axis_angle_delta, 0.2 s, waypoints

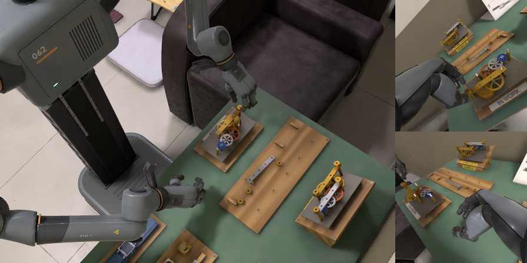R 440 21 63, -39 55 -74, 90 41 -16, 30, tips 17 23 123, 26 70 125, 6 70 125, -15 71 121. L 406 304 112, 4 0 -100, -100 4 -4, 22, tips 17 -27 124, 25 -66 124, 6 -66 125, -13 -40 66. Base. Camera 793 -230 1158, -35 32 -88, 75 66 -7

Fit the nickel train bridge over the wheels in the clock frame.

right position: 0.0 0.0 0.0; rotation: 0.72 -0.42 0.55 0.1; gripper: 3.0; thumb: 0.0 0.0 0.0; index: 0.0 0.0 0.0; middle: 0.0 -0.1 0.0; ring: 0.0 0.0 0.0
left position: 0.0 -0.1 0.2; rotation: 0.96 0.20 -0.18 0.1; gripper: 2.2; thumb: 0.0 0.0 0.0; index: 0.0 0.0 0.0; middle: 0.0 0.0 0.0; ring: 0.0 0.0 0.0
base: 0.0 0.0 0.0
